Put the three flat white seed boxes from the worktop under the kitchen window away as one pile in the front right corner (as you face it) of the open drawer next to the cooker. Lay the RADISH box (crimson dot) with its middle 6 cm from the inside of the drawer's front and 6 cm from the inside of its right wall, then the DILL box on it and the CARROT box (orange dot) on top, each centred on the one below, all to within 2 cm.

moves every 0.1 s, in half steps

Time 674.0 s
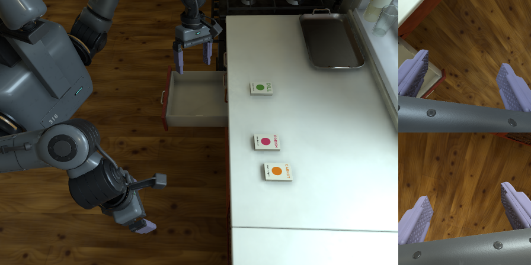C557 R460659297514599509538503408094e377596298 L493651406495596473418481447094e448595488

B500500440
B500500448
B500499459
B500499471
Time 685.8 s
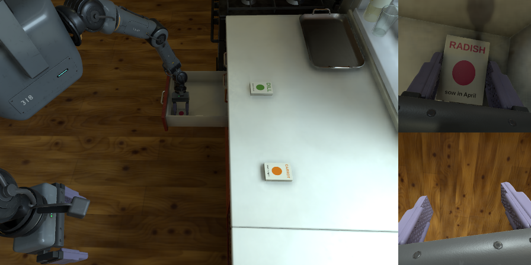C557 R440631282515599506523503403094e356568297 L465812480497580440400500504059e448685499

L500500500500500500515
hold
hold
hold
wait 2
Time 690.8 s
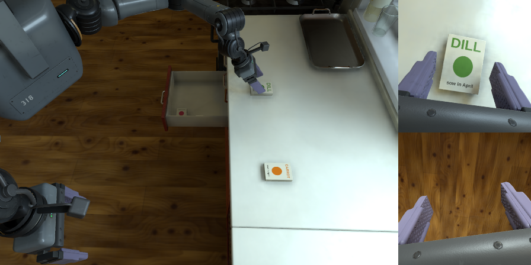C557 R440631282515599506523503403094e356568297 L556695429557582497496499400074e478640494

L512530500
L510530501
L508522501500500500497
L504512501
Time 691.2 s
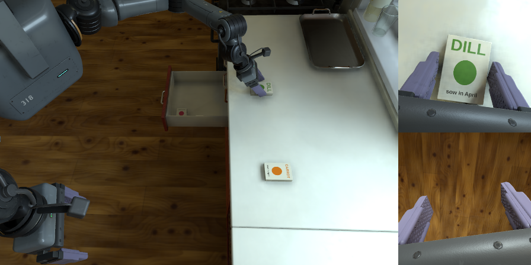C557 R440631282515599506523503403094e356568297 L558701430557582498496500400068e478642493

hold
hold
L500500500500500500497
hold
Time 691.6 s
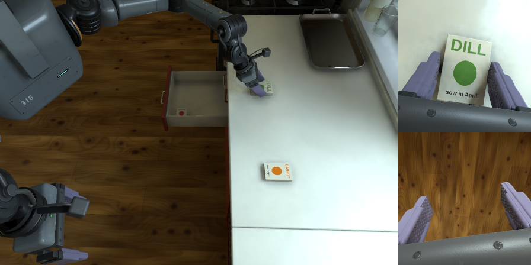C557 R440631282515599506523503403094e356568297 L558701430557582498496500400065e478642493

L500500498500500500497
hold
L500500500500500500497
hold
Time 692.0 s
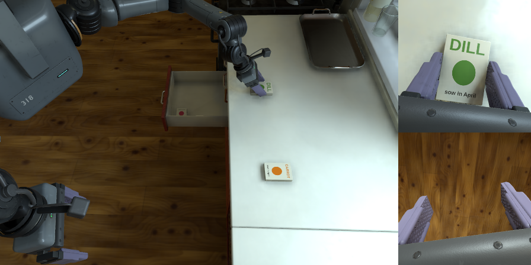C557 R440631282515599506523503403094e356568297 L558701429557582498496500400059e478642493

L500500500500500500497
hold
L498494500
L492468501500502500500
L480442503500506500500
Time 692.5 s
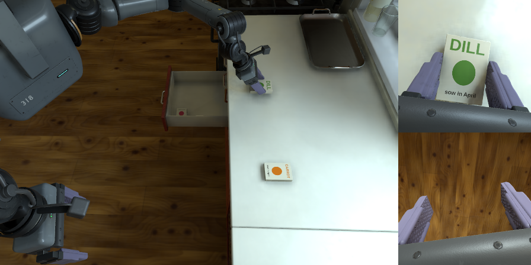C557 R440631282515599506523503403094e356568297 L556696429557582497494500400059e478641493

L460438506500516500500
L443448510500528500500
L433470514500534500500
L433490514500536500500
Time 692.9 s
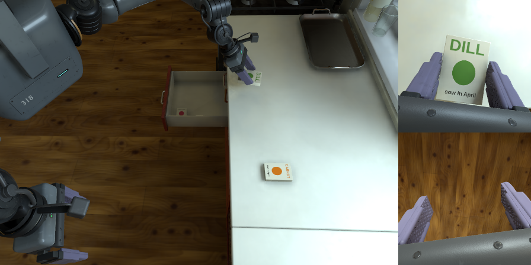C557 R440631282515599506523503403094e356568297 L544687432556582485473501404060e471635504

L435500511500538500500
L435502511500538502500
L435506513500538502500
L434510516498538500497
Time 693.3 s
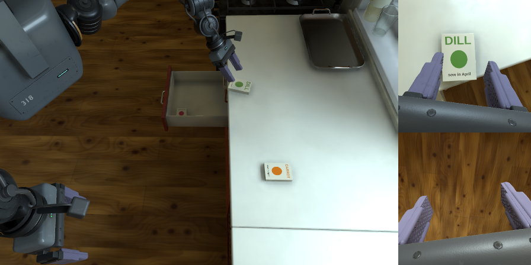C557 R440631282515599506523503403094e356568297 L529688435549582470447501415056e459627517

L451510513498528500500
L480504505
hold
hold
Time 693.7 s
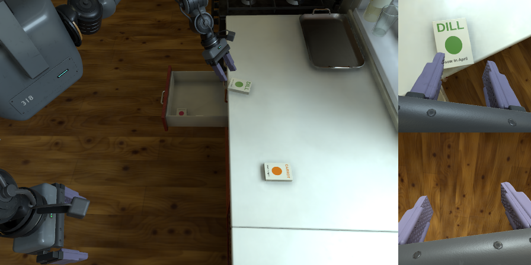C557 R440631282515599506523503403094e356568297 L525688436546582466440500420053e453622522

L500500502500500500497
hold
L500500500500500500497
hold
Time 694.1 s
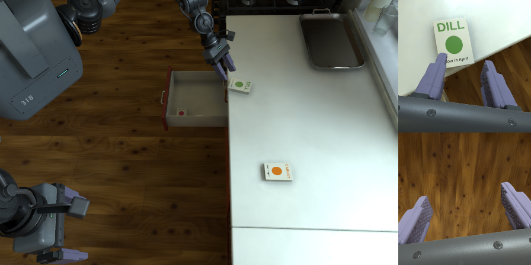C557 R440631282515599506523503403094e356568297 L525688436546582466440500420047e453622522

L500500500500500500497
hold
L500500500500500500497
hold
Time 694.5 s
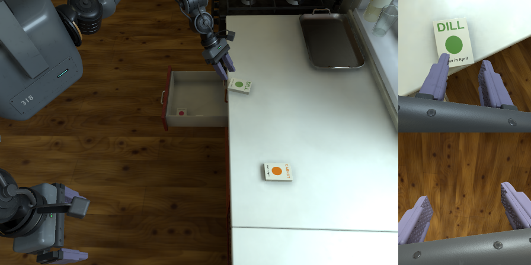C557 R440631282515599506523503403094e356568297 L525688436546582466440500420041e453622522

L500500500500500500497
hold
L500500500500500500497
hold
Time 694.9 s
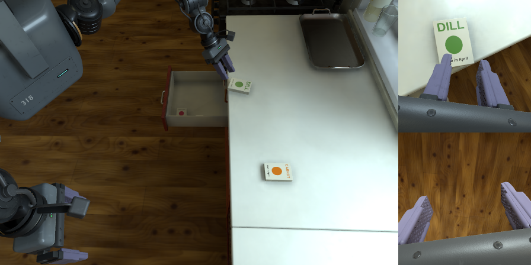C557 R440631282515599506523503403094e356568297 L525688436546582466440500420035e453622522

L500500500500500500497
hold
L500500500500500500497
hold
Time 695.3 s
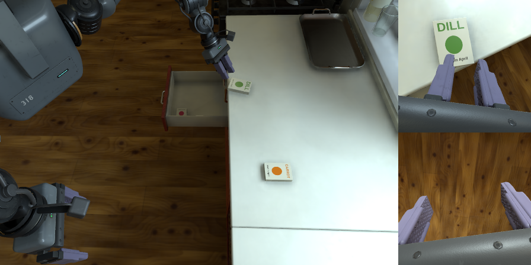C557 R440631282515599506523503403094e356568297 L525688436546582466440500420029e453622522

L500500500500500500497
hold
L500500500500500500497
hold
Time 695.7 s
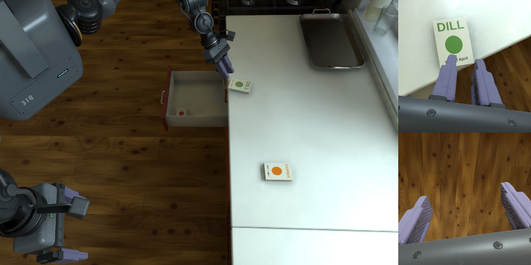C557 R440631282515599506523503403094e356568297 L525688436546582466440500420023e453622522

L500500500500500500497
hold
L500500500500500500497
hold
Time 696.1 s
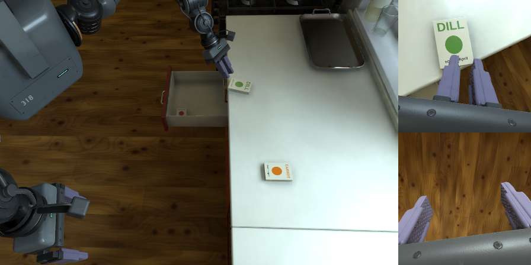C557 R440631282515599506523503403094e356568297 L525689436546582466440500420017e453622522

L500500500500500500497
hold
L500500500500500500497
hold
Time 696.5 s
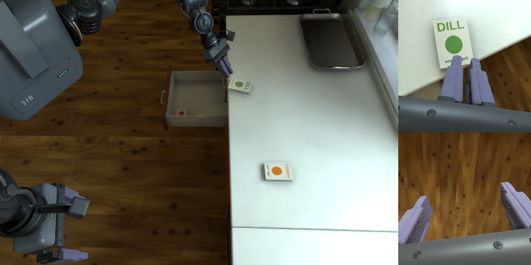C557 R440631282515599506523503403094e356568297 L525689436546582466440500420011e453622522

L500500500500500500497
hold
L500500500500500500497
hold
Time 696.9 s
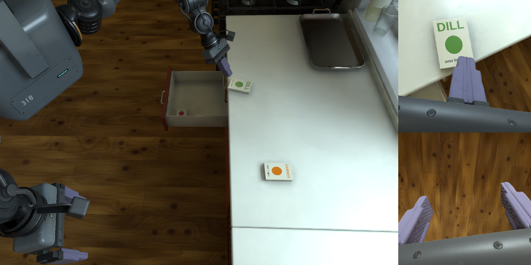C557 R440631282515599506523503403094e356568297 L525689436546582466440500420000e453622522

L502500500500498500540
L510500499500490500540
L518500497500480500540
L524502497500474500540
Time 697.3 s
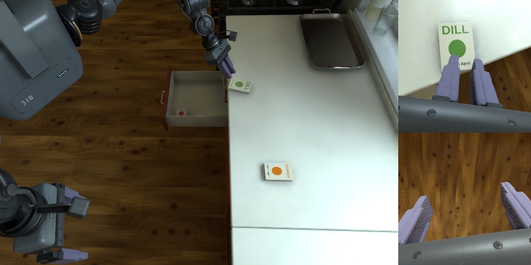C557 R440631282515599506523503403094e356568297 L528689435549582471449500414026e455624520

L530506496500470500540
L530512496500472500540
L528520496500476500526
L522526497500484500500
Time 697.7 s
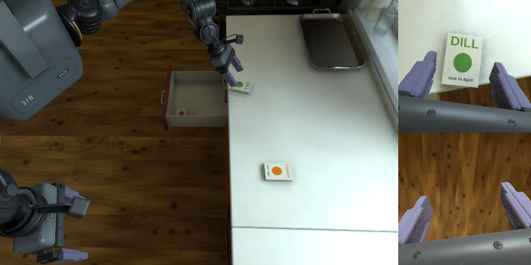C557 R440631282515599506523503403094e356568297 L534692434554582480466499406073e463629514

L516526496500492500500
L508514499
hold
hold
hold
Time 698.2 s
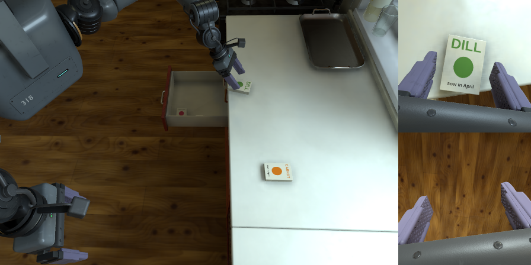C557 R440631282515599506523503403094e356568297 L535695434554582482468500405073e464631513

L506516497502500500497
L510530497
L510530497
L508522499
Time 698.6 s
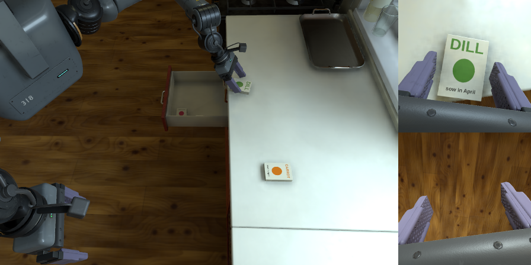C557 R440631282515599506523503403094e356568297 L537699434554582482468501405073e465633511

L504512499
L500502498500500500497
hold
L500500500
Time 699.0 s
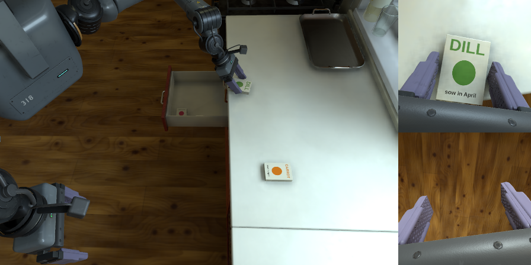C557 R440631282515599506523503403094e356568297 L538701433554582482468500405067e466634511

hold
hold
hold
L500500500500500500497
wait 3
L500500500500500500497
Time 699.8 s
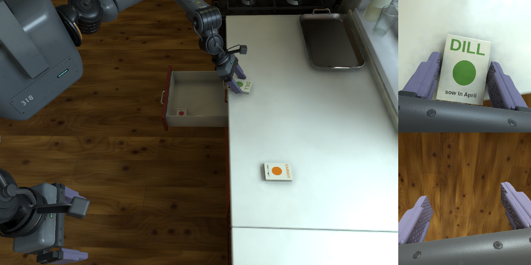C557 R440631282515599506523503403094e356568297 L538701433554582482468500405064e466634511

hold
L500500500500500500497
hold
L500500500500500500497
hold
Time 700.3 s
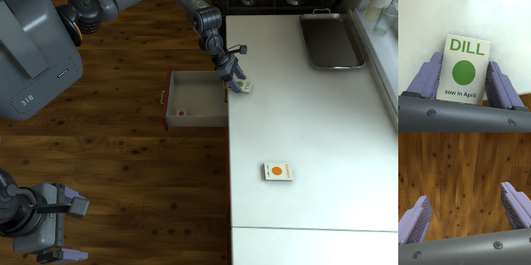C557 R440631282515599506523503403094e356568297 L538701433554582482468500405059e466634511

L496484501
L488454504500502500500
L477438507500510500500
L461440512500522500500
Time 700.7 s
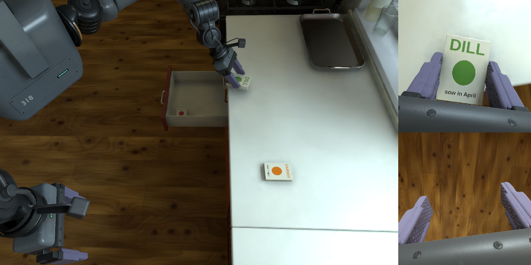C557 R440631282515599506523503403094e356568297 L535693434554582480465500406059e463630513

L453458513500532502500
L453480513500534502500
L453498513500536500500
L454506515500538500500
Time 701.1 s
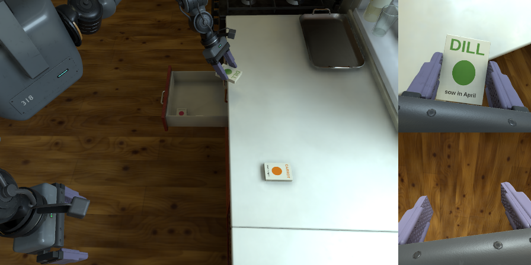C557 R440631282515599506523503403094e356568297 L524687437547582468443501418059e453621522

L452510517498536500500
L452516517498536500500e451474523
L448524519500536502500
L449532523500536500500
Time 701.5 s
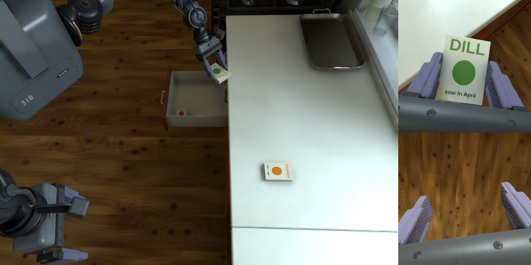C557 R440631282515599506523503403094e356568297 L513691441536582456422500437059e442615527

L446546530500536500500
L442560534498536502500
L445570536498532500500
L449580540500526500500
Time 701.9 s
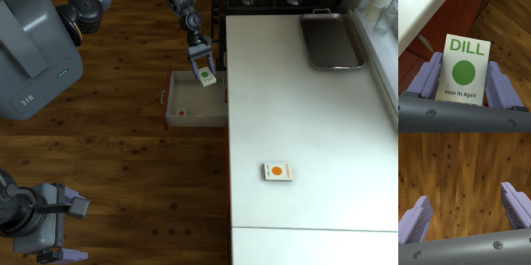C557 R440631282515599506523503403094e356568297 L501704448523582448408500460059e435610529

L453586539500522500500
L459588538500518500500
L463590538500514500500e518522497
L465590537500512500500
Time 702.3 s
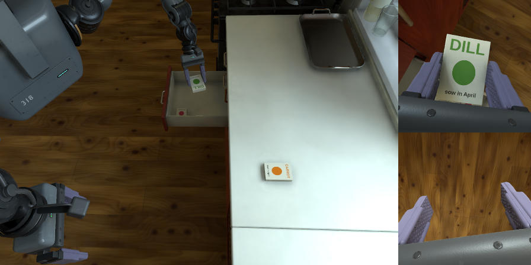C557 R440631282515599506523503403094e356568297 L491723457515582445403500474059e438612529

L463590538500514500500
L463592538500514500500
L463590538500514500500
L463590538502514500500
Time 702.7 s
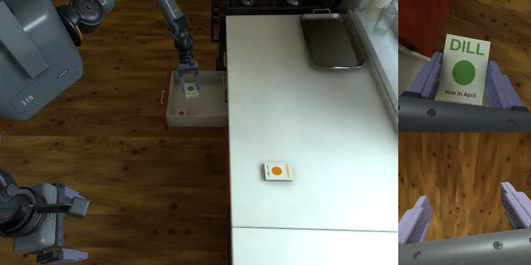C557 R440631282515599506523503403094e356568297 L483744466509582443401500485059e446619526

L463590538502512500500
L463590538500512500500
L463592538500514500500
L465592535500514500500
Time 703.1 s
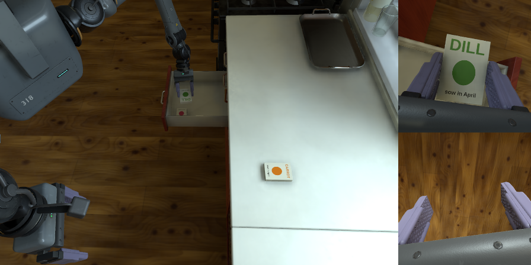C557 R440631282515599506523503403094e356568297 L476762473503582443400500494059e454632521

L466592531500512500500
L469596525502508500500
L474594518502506500500
L479588509500504500500e506590459
